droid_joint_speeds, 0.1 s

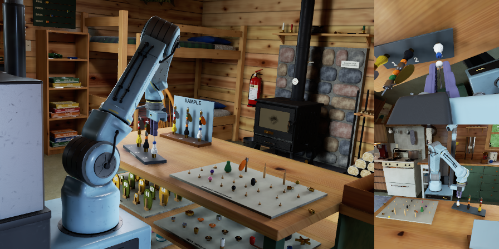R joints -5 33 42 101 -44 66 55, 475 278 113, 0 -1 -100, -27 -96 1, 12. Torso joints 465. Base. Camera -426 -871 432, 67 72 -19, 74 -67 6

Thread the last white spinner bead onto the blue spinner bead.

[-0.02, 0.05, -0.03, 0.03, -0.01, -0.08, 0.05, 0.87, 0.000, 0.000, 0.000, 0.00]
